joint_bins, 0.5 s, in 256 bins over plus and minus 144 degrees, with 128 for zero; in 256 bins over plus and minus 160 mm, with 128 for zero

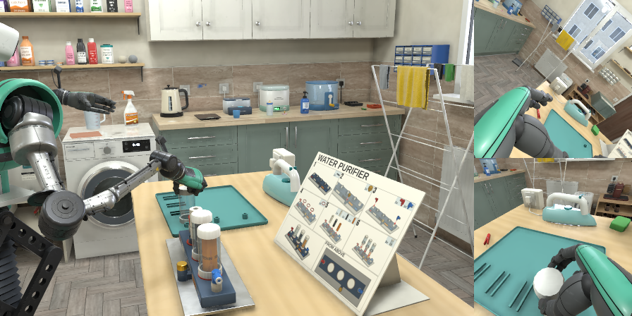R joints -20 39 25 118 53 -55 42, 445 -376 115, 32 53 -79, 86 -51 0, 48, tips 15 15 124, 24 78 125, 6 78 125, -10 40 60, -21 39 55. L joints 29 39 -9 118 76 -58 67, 495 95 366, 1 -96 -27, -100 -4 8, 96, tips 15 12 123, 21 -106 124, 4 -106 125, -13 -107 122, -28 -104 102. Torso joints 335. Base. Camera -580 -1316 570, 79 56 -24, 58 -82 -2

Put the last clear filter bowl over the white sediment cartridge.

126 131 137 130 137 122 125 89 128 128 128 128 129 129 128 128 128 128 128 127 128 129 126 128 128 128 128 128 128 128 255 128 128 128 128 128 128 128 128 128 128 128 128 128 128 128 128 128 128 128
